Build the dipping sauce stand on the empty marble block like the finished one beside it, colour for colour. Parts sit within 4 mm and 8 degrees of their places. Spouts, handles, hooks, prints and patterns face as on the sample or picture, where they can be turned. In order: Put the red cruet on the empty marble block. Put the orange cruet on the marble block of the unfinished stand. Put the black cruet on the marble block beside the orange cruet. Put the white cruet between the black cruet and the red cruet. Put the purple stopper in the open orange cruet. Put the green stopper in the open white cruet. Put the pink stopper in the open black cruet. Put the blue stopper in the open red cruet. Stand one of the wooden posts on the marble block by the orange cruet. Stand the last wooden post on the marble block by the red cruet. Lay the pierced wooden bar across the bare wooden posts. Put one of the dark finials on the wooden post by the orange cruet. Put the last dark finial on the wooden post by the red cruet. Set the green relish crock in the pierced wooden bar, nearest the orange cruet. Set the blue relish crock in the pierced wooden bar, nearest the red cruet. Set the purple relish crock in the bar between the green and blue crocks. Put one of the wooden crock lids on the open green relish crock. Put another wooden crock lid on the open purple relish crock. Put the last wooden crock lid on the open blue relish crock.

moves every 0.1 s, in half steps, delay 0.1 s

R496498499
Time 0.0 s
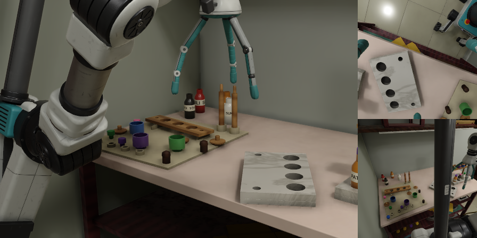C515 R519544498500600500439500579175t500404700i583548700m417548700e475496424

hold
R498498502
R498500502e506496497
Re505490495
Re505484493
Re505480493
Re505478491
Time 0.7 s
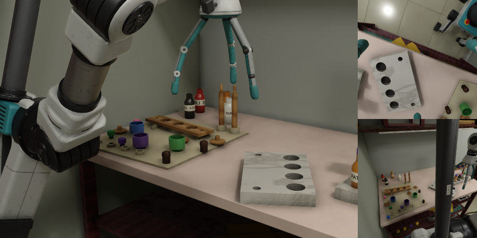C515 R519544498500600500438500579175t500404700i583548700m417548700e474494424

Re505474491
Re506470489
Re506466489
Re508462489
R498500502e508460489
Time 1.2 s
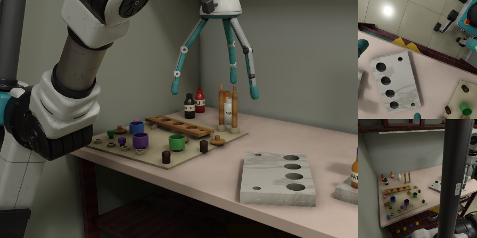C515 R519544498500600500438500579175t500404700i583548700m417548700e474487422

Re508458489
Re508456489
Re508454489
Re510454489
Re510454489
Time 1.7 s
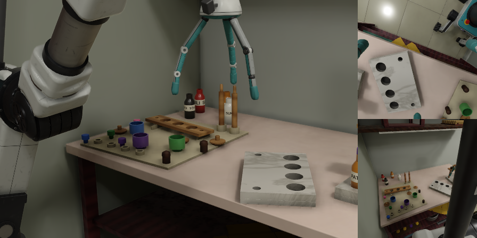C515 R519544498500600500439500579175t500404700i583548700m417548700e475479421

Re509454491
Re509456491
R496498499e511458491
Re511458491
Re511456493
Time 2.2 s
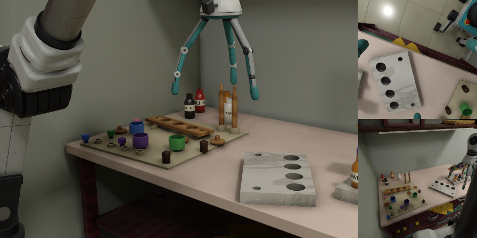C515 R519544498500600500439500579175t500404700i583548700m417548700e476469420

Re513456496
Re513456496
Re515458496
Re515458496
R498496500e515458496
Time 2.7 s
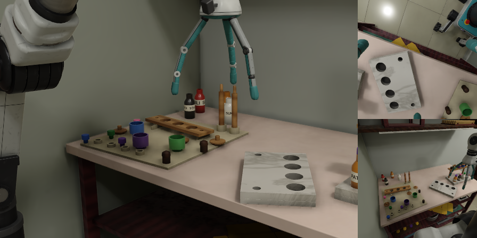C515 R519544498500600500438500579175t500404700i583548700m417548700e479457420

Re515460496
Re515466496
R496496501e512474498
Re510480497
Re508484497
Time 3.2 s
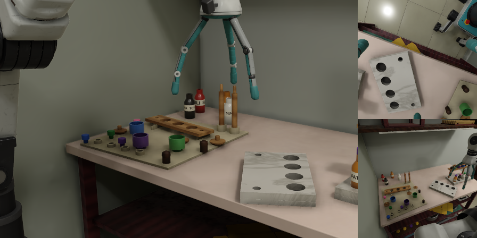C515 R519544498500600500439500579175t500404700i583548700m417548700e481450420

hold
Re505492495
hold
hold
hold
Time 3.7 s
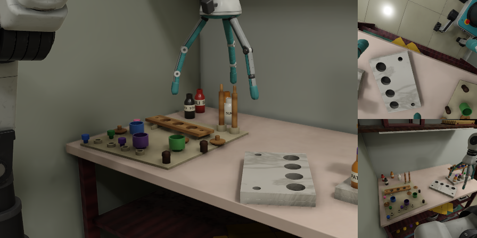C515 R519544498500600500438500579175t500404700i583548700m417548700e482447420

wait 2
B500499503
B500498511
B499496521
B499495530
B499493539
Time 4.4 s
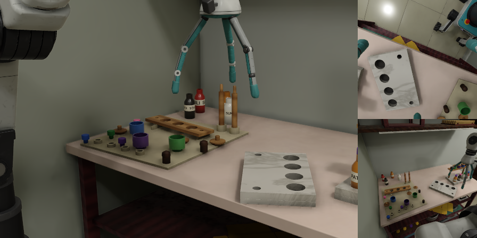C515 R520544502500600500435500576175t500404700i583548700m417548700e486447424

B499491548
B499489556
B499488563
B499487569
B499486575
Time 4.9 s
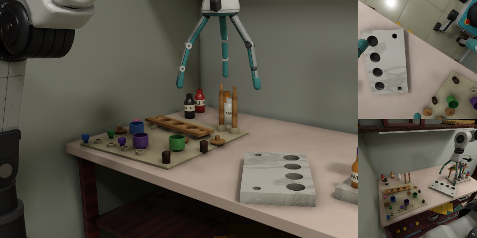C515 R521544520500600500424500565175t500404700i583548700m417548700e500447437

B499486580
B499485583
B499485585
B499484587
B499484587
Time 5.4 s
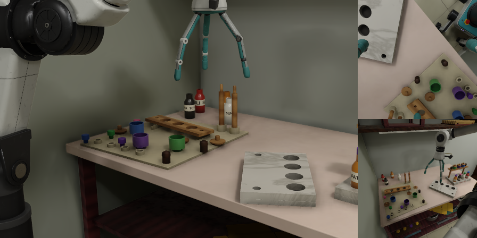C515 R515544551500600500409500541175t500404700i583548700m417548700e519447465

B498484586
B498484583
B499485580
B499486576
B499487571
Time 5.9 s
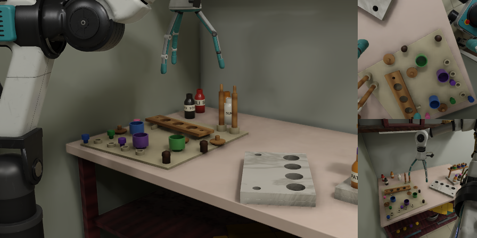C515 R499544583500600500400500509175t500404700i583548700m417548700e530447506

B499488565
B499490558
B499491550
B499492542
B499494533
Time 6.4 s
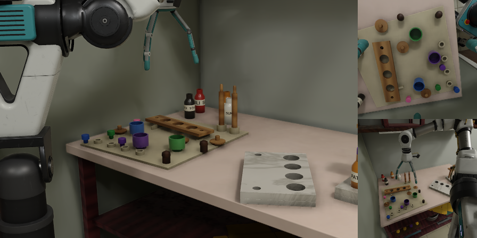C515 R483544600500600500401500488175t500404700i583548700m417548700e530447529

B499496523
B500498513
hold
hold
hold
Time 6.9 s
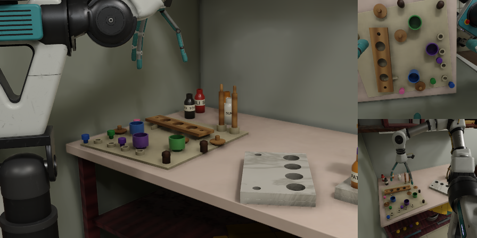C515 R478544604500600500402500482175t500404700i583548700m417548700e529447535

R502502484t500501500i499499500m501499500
R508510471t500507500i494497500m506497500
R515520446t500512500i490494500m510494500
R524530425t500511500i490495500m510495500
R531538405t500511500i491495500m509495500
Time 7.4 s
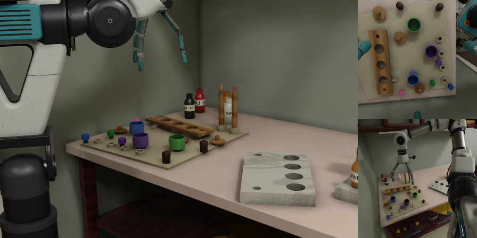C515 R479546599500600500402500482160t500414700i575543700m425543700e533450529

R534542396t500511500i491495500m509495500
R533544393t500511500i491494500m509494500
R530540401t500511500i491494500m509494500
R523534418t500511500i491494500m509494500
R517524438t500511500i490495500m510495500
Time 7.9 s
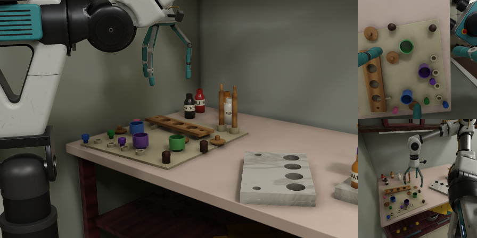C515 R486554580500600501402500482126t500432700i560534700m440535700e542457512

R509514461t500511500i490495500m510495500
Rt500511500i490495500m510495500
Rt500511500i490494500m510494500
Rt500512500i490494500m510494500
Rt500512500i490494500m510494500
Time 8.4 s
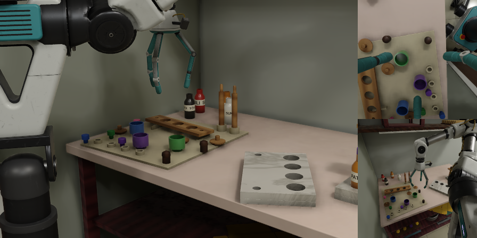C515 R488557574500600500402500482093t500448700i546527700m454527700e542458508

Rt500510500i490494500m510494500
Rt500508498i490494498m510494498
Rt500502500i499499500m501499500
R496496497t500504499i496498499m504497499
R496494497t500499501i501500501m499500501
